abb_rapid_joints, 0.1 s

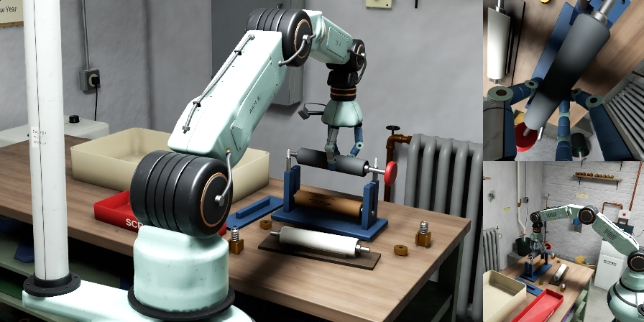R joints 5 48 56 0 71 2, 650 -60 158, 0 0 -100, 99 -13 0, 23, tips 0 -43 146, 3 5 145, -7 6 143. Torso joints 320. Base. Camera -835 -469 638, 87 39 -30, 41 -91 0
MoveAbsJ [5.2,48.5,56.2,0.3,71.4,2.0], vmax, fine, tool0;
g_MoveTo 22.7;
Set_thumb [0.0,-43.3,146.0];
Set_index [2.5,5.5,144.9];
Set_middle [-6.7,5.5,143.2];
Set_torso [319.5];
Set_base [0.0,0.0,0.0];

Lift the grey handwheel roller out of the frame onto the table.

MoveAbsJ [5.5,43.3,59.4,0.3,73.6,1.8], vmax, fine, tool0;
g_MoveTo 33.6;
Set_thumb [0.0,-0.5,126.8];
Set_index [-34.4,-20.5,96.9];
Set_middle [29.6,-17.1,102.1];
Set_base [0.0,0.1,0.0];
